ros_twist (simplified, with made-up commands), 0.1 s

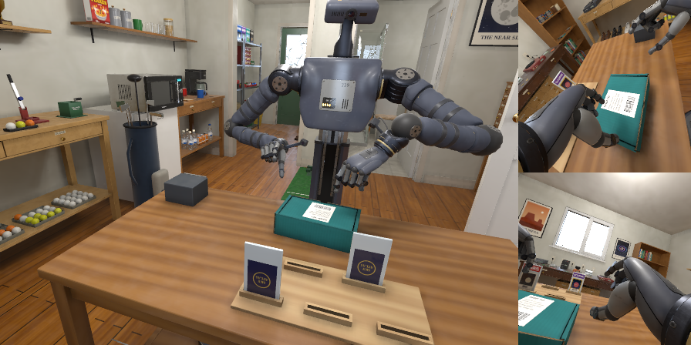R 401 -152 170, 83 26 -49, 55 -21 81, 47, tips 15 4 124, 15 89 126, 7 43 74, -10 40 66, -21 39 59. L 469 78 156, -12 -12 -98, -56 83 -4, 46, tips 15 -5 125, 15 -89 126, 6 -43 74, -10 -40 66, -21 -39 60. Base. Camera 1274 31 477, -90 -26 -35, -29 96 3

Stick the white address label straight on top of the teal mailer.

right_twist: {linear: {x: 0.000, y: 0.000, z: 0.000}, angular: {x: 0.00, y: 0.00, z: 0.00}}
right_gripper: {position: 0.047}
right_thumb: {thumb_x: 0.000, thumb_y: 0.000, thumb_z: 0.000}
right_index: {index_x: 0.000, index_y: 0.000, index_z: 0.000}
right_middle: {middle_x: 0.000, middle_y: 0.000, middle_z: 0.000}
right_ring: {ring_x: 0.000, ring_y: 0.000, ring_z: 0.000}
right_little: {little_x: 0.000, little_y: 0.000, little_z: 0.000}
left_twist: {linear: {x: -0.002, y: 0.138, z: 0.094}, angular: {x: 0.00, y: 0.00, z: 0.00}}
left_gripper: {position: 0.047}
left_thumb: {thumb_x: 0.000, thumb_y: 0.000, thumb_z: 0.000}
left_index: {index_x: 0.000, index_y: 0.000, index_z: 0.000}
left_middle: {middle_x: 0.000, middle_y: 0.000, middle_z: 0.000}
left_ring: {ring_x: 0.000, ring_y: 0.000, ring_z: 0.000}
left_little: {little_x: 0.000, little_y: 0.000, little_z: 0.000}
cmd_vel: {linear: {x: 0.000, y: 0.000}, angular: {z: 0.00}}
